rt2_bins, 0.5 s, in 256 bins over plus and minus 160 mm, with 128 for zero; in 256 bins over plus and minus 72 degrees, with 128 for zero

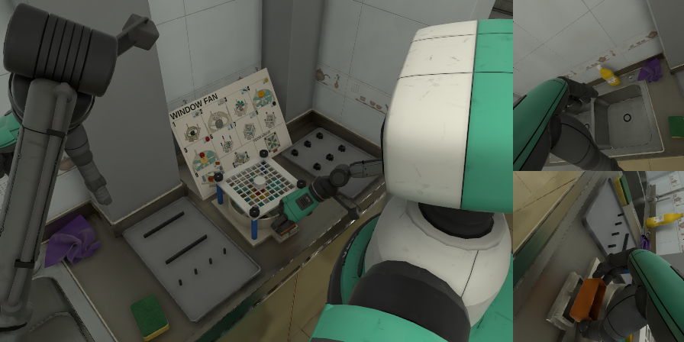R 331 -320 837, 42 -16 -89, 38 93 1, 56, tips 15 11 124, 24 82 126, 6 82 125, -10 43 56, -22 42 51. L 423 173 1387, 0 0 -100, -100 0 0, 96, tips 15 12 123, 21 -106 124, 4 -106 125, -13 -107 122, -28 -104 102. Base. Camera 59 356 1719, 35 -64 -69, -87 -49 1

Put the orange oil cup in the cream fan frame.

0 127 127 119 129 129 129 146 128 128 128 128 128 128 128 128 128 128 128 128 128 128 128 128 128 128 128 128 128 0 128 128 128 128 128 128 128 128 128 128 128 128 128 128 128 128 128 128
